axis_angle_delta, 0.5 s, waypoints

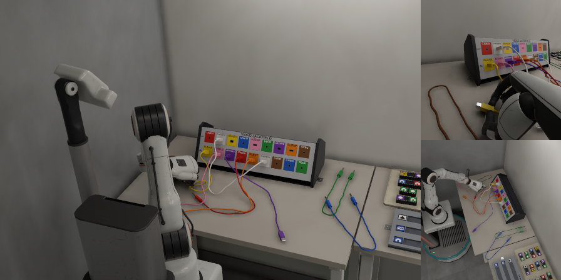R 576 217 4, 37 27 -89, 69 -72 7, 0, tips 25 51 154, 27 80 157, 9 64 89, -14 61 79, -31 60 72. Base. Camera -967 -631 1178, 79 36 -50, 38 -92 -7

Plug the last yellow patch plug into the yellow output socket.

position: 1.7 -3.1 9.5; rotation: 0.01 0.45 -0.90 13.7; gripper: 0.0; thumb: 0.0 1.1 -0.5; index: 0.0 -1.1 -0.6; middle: 0.0 0.0 -0.1; ring: 0.0 0.0 0.0; little: 0.1 0.0 0.0
base: 0.0 0.0 0.0
